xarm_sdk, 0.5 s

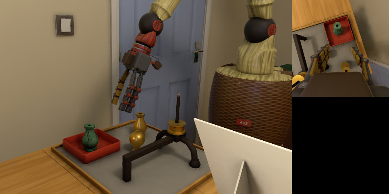R 580 -371 155, 33 -22 -92, -56 -83 0, 74. Camera 1298 69 428, -86 -42 -29, -44 90 3
arm.set_servo_cartesian([580.2, -371.0, 154.6, -179.9, -23.4, -34.0])
arm.set_gripper_position(476)

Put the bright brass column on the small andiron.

arm.set_servo_cartesian([480.0, -322.6, 156.8, -179.8, -23.3, -35.7])
